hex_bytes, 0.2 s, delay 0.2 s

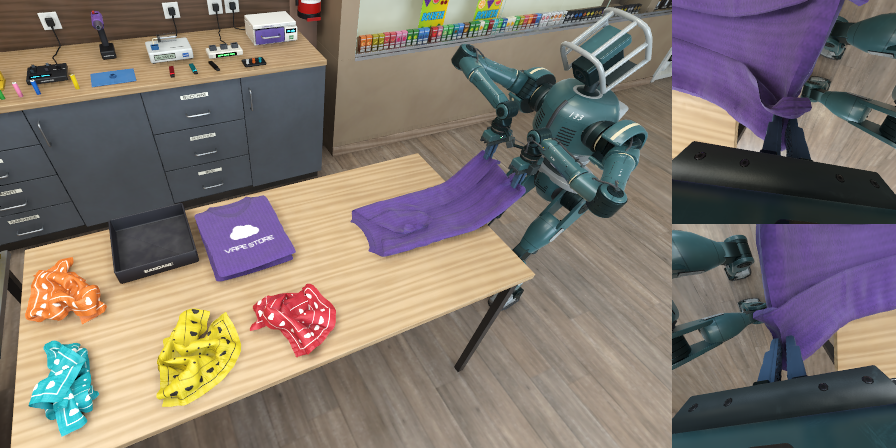R 678 957 1353, -1 100 1, -90 0 -43, 9. L 739 959 1181, -1 100 0, 90 1 43, 8. Base. Camera 1102, 4 72 70, 100 -6 0

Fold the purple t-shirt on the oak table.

7F58BB774800800800EF9812757775800800800F10800800800
